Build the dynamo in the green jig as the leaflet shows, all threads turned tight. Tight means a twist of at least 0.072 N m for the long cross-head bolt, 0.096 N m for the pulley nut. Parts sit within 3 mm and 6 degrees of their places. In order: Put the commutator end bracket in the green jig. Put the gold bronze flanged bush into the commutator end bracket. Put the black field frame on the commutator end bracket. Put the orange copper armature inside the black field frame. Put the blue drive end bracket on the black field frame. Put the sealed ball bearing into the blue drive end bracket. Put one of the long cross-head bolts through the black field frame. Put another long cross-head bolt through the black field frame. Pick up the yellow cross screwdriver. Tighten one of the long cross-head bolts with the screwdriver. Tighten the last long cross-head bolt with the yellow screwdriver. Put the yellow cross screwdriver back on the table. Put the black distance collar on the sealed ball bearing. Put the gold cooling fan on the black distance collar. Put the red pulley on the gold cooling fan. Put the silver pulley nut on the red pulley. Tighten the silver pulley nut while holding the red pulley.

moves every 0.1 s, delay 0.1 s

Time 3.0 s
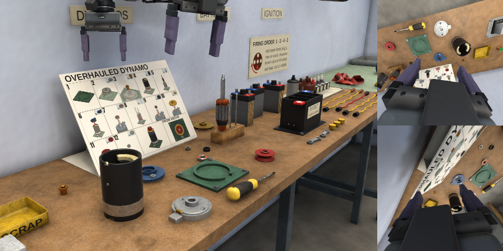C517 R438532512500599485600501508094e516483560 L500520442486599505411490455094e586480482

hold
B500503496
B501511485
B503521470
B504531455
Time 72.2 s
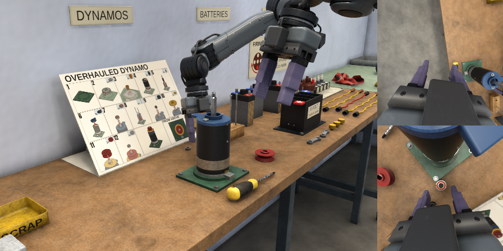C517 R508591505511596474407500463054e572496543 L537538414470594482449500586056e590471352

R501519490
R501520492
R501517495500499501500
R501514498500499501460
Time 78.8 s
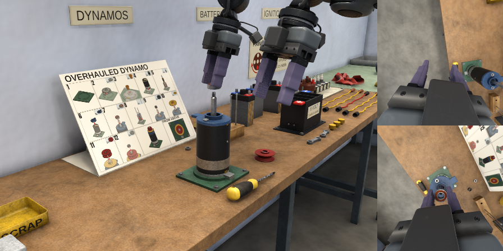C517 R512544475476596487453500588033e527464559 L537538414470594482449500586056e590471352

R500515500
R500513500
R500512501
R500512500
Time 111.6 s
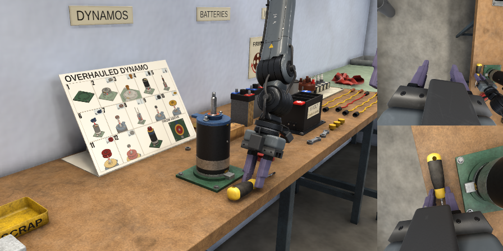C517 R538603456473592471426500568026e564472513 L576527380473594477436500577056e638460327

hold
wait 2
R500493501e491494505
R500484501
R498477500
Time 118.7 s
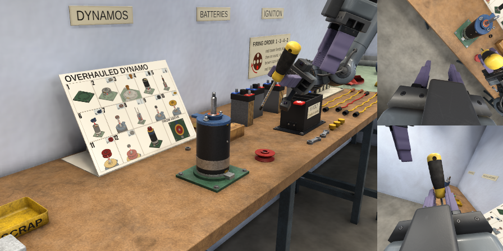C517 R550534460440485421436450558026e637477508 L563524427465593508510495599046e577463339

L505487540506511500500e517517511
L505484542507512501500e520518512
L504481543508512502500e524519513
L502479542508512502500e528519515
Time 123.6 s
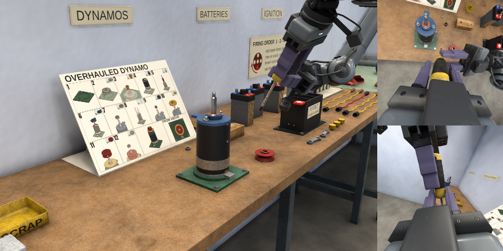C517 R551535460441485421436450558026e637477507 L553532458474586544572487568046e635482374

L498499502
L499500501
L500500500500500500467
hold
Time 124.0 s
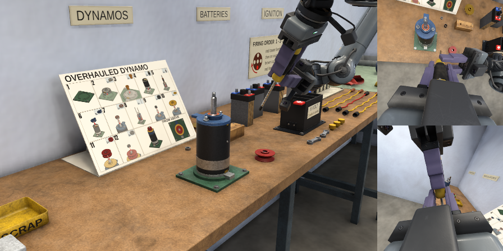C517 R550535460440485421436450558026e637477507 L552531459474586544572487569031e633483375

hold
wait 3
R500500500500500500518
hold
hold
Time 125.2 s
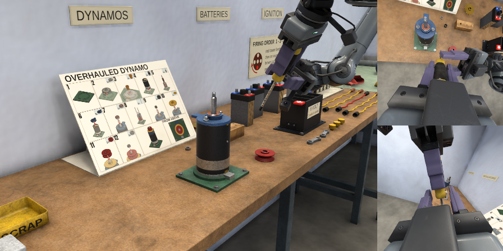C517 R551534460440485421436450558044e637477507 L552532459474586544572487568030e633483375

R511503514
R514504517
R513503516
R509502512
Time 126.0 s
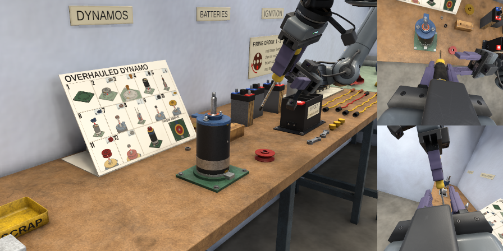C517 R558536470440485421436450558044e642478514 L552531459474586544572487568030e633483375

hold
hold
hold
L493499504498489499500
L487498507496477497500
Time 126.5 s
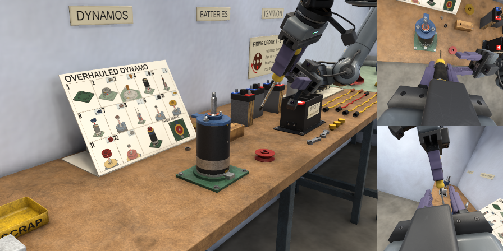C517 R558536470440485421436450558044e642478514 L551532459473586543570487570030e631483374

L484496508495468495500e425506481
L483497508495463495500e402501490
L480498506495458494500e404495515
Re498501497 L481497510496452491500e423491540
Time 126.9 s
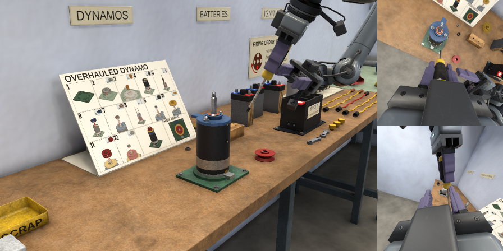C517 R558536470440485421436450558044e642478514 L544530463463590520526490596030e594483372

L480495513498448489500e443489553
L479494514500446489500
L483495517503446489500
L483495518505447490500
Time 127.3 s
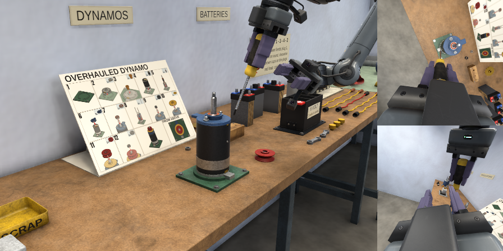C517 R558536470440485421436450558044e642478513 L536529467471595494458493590030e577480389

L482494518506448491500
L481494518508447493500
L481495519509448495500
L482495519509451497500
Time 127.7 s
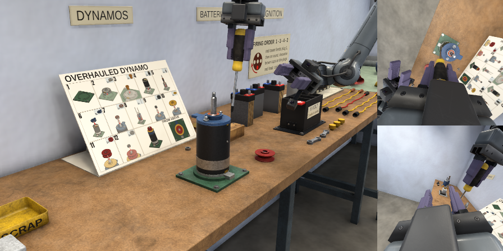C517 R558536470440485421436450558044e642478513 L526526475495599490402497520030e574473415

L484496517508458498500e505490529
L487499512506469500500
L491502506504481501500
L496503503502490501500
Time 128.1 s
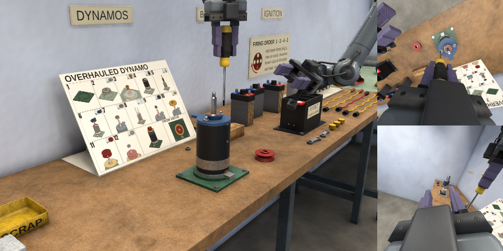C517 R558536470440485421436450558044e642478513 L521525481501600499406501467030e576470424

L498504501
hold
L500500501500500500500
hold
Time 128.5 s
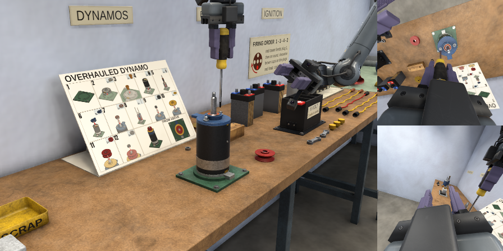C517 R558536470440485421436450558044e642478513 L519527482500600501409501459030e577469427

hold
L501505499500495500500
L501509499500490500500
L501509500500493500500e506501502
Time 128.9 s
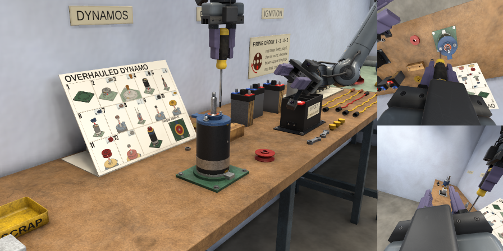C517 R558536470440485421436450558044e642478513 L519528482500600501410501455030e578469427

L500505501500502500500e505503497
L499504500500524500500e503506492
L500503500500546500500
L500503499501555501500
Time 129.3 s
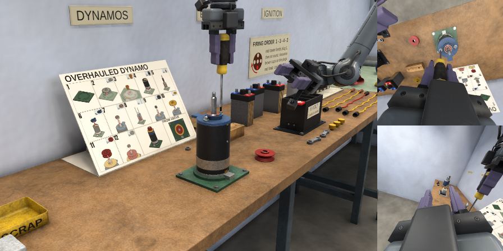C517 R558536470440485421436450558044e642478513 L519530482501600500404501473030e580471425

L500503499501557500500
L500503500500558500500
L501503500500558501500
L501503499501558501500
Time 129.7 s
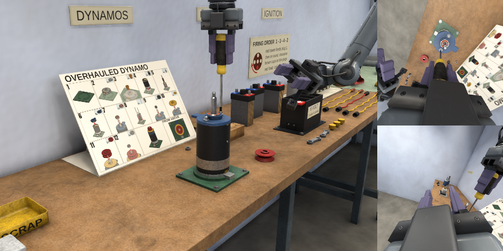C517 R558536470440485421436450558044e642478513 L519530482502600500412502547030e581474421

L501503499501558500500
L500503499500558500500
L500503500500557500500
L500503499500557500500
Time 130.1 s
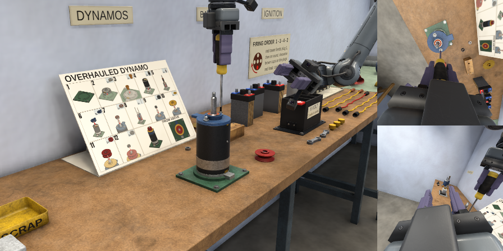C517 R558536470440485421436450558044e642478513 L519530482501600499479501598030e582476418

L501503499501558500500
L501503499501558500500
L500503500500558500500
L500503500500558500500
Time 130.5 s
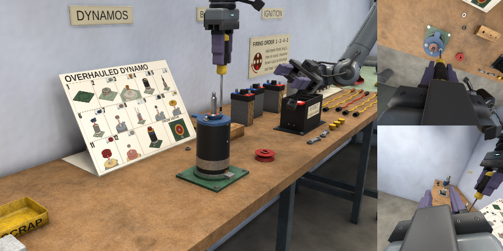C517 R558536470440485421436450558044e642478513 L519530482500600499569501572030e581476417

L500503500500558500500
L501503500500558500500
L501503499500558500500
L501503499500558500500
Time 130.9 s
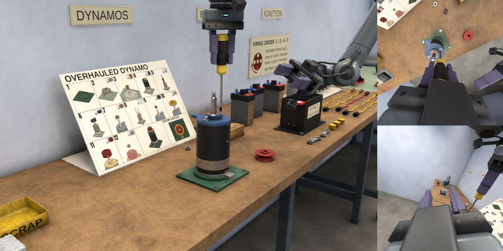C517 R558536470440485421436450558044e642478513 L519530482499600499600501504030e580475418

L500503499500558500500
L500503500500558500500
L500503500500558500500
L501503500500558501500
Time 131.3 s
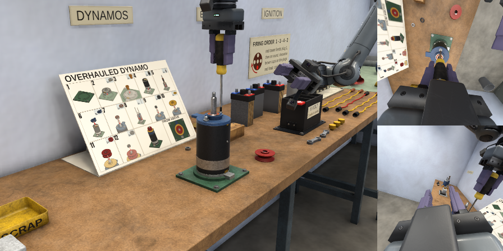C517 R558536470440485421436450558044e642478513 L519530482499600500568500426030e575472419

L501503499501558501500e485492498
L501503499501558500500e490495497
L500503499500554500500e497499498
L501503500500534500500
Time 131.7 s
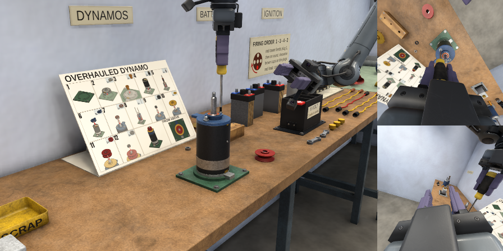C517 R558536470440485421436450558044e642478513 L519530482500600501477501403030e569468420

hold
hold
hold
L500499499500496500500
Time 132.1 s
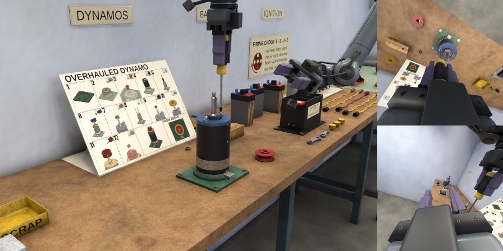C517 R558536470440485421436450558044e642478513 L519530482500600501458500409030e569468420

L500495499501488500500
R500500500 L500494500500469500500
L500496500500451500500
L500498500500444501500
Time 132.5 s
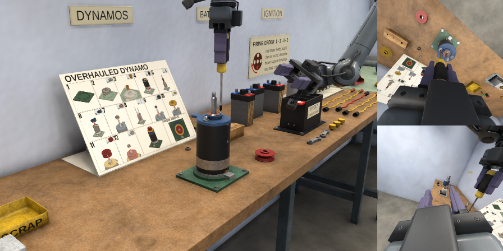C517 R558536470440485421436450558044e642478513 L519529482500600501491501400030e574471421

L500499499499443501500
L500499500500443500500
L500499500500443500500
L500499500500444500500
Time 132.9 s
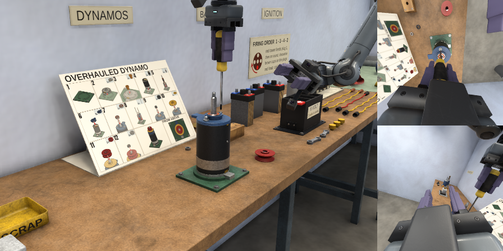C517 R558536470440485421436450558044e642478513 L519528482499600500571501429030e579474419

L500499500500444500500
L500499500500443500500
L500499500500443501500
L500500500500443501500
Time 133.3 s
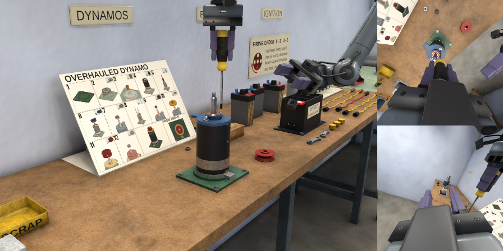C517 R558536470440485421436450558044e642478513 L519528482500600499600501508030e582476417

L500499500500443500500
L499499500500444500500
L499499500500444500500
L500499500500443500500
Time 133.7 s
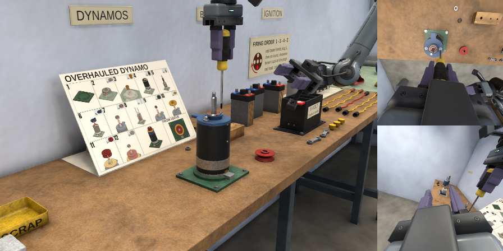C517 R558536470440485421436450558044e642478513 L520528482500600499566501575030e582476417

L500499500500443500500
L500499500500443500500
L500499500500443500500
L501499500500444500500
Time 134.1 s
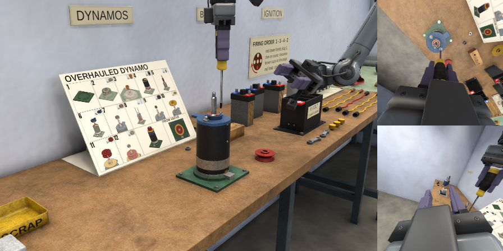C517 R558536470440485421436450558044e642478513 L519527482501600499485501599030e581475418

L500498500500444500500
L500499501500443500500
L500499501500447500500
L500499500500467500500
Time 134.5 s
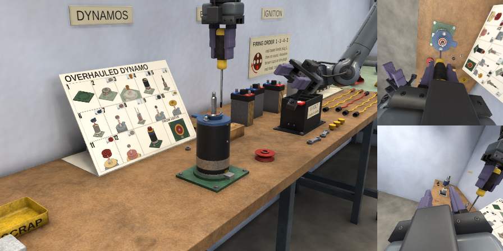C517 R558536470440485421436450558044e642478513 L520527482501600501410501544030e579473422

hold
L500500500
hold
L500500500500500500500
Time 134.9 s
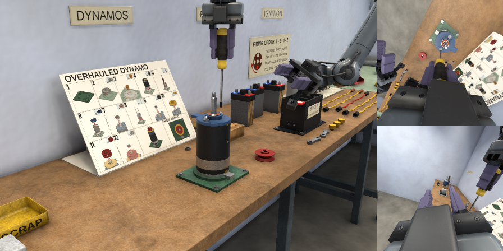C517 R558536470440485421436450558044e642478513 L520527482501600501403501525030e579472423

L500500500
L499502500
L499507500
L499509500
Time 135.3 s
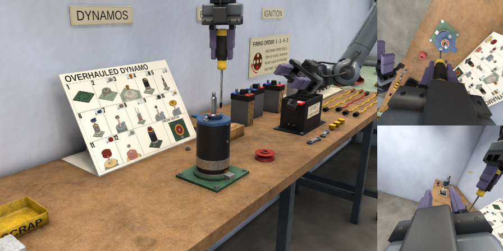C517 R558536470440485421436450558044e642478513 L519528482501600501403501525030e579472423

L500507500
L500505500500513500500
L500503500500537500500
L500503499501553501500
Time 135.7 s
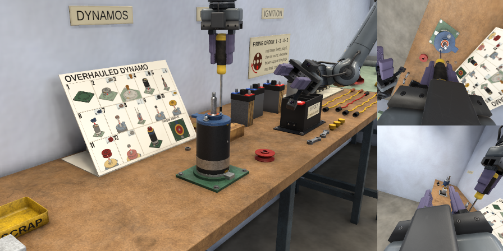C517 R558536470440485421436450558044e642478513 L519530482502600500408501540030e580472424

L500503499501557501500
L500503499500558500500
L500503500500558500500
L501503499500558501500
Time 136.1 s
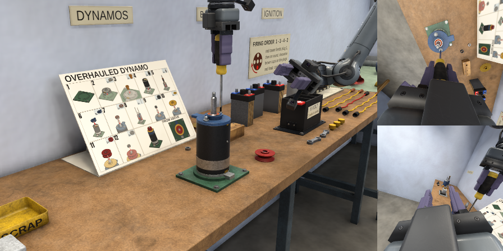C517 R558536470440485421436450558044e642478513 L519530482502600499482501598030e581475419

L501503499500558501500
L500503499500558500500
L500503499500558500500
L500503499500559501500
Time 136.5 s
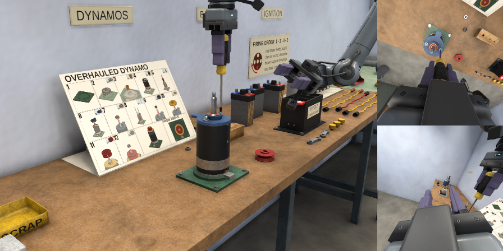C517 R558536470440485421436450558044e642478513 L519530482501600499555500583030e582476418

L500503499500558501500
L500503499500558500500
L500503499500559501500
L500503499500558501500
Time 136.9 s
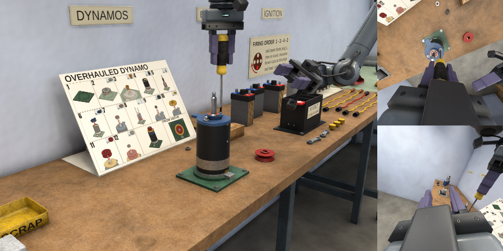C517 R558536470440485421436450558044e642478513 L519531482500600499600500499030e580475417

L499503499500558501500
L499503499499558501500
L500503499500558501500
L500503499500558501500
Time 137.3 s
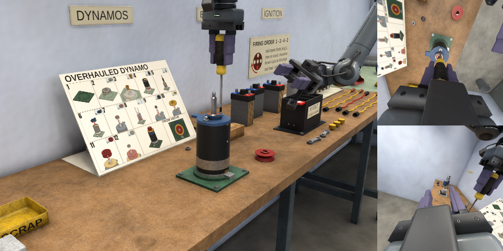C517 R558536470440485421436450558044e642478513 L519531482499600500563500423030e577473419

L500503499500558501500
L499503499500558501500
L500503499500558501500e484492498
L500503499500558501500e490495497
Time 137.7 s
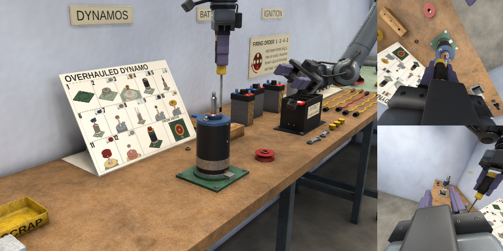C517 R558536470440485421436450558044e642478513 L519531482500600501481501402030e570469420

L500503499500558501500e496500497
L500503499501545501500e500502497
L500503499501522501500
hold
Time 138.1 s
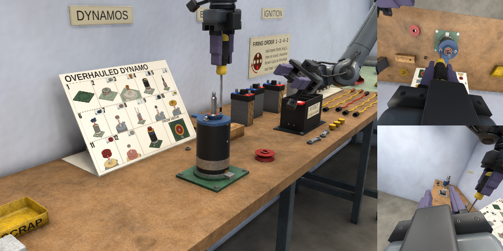C517 R558536470440485421436450558044e642478513 L519531482500600501428501431030e569468420

L500503499500501501500
hold
hold
L500499499501495501500
